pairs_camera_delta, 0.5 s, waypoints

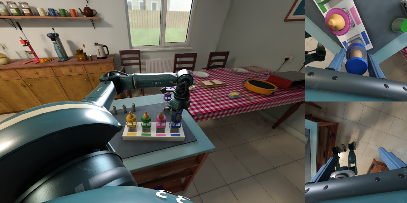R 453 63 3, 0 81 59, 69 42 -58, 110. L 127 77 537, 0 81 59, 66 -44 60, 53. Base. Head 46 36. Camera 529, 0 -81 -59

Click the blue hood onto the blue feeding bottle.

R: position x=+0 y=+0 z=+0 | L: position x=+0 y=+2 z=+1 grip=+22 | base forward=+0 left=+0 turn_left=+0.0
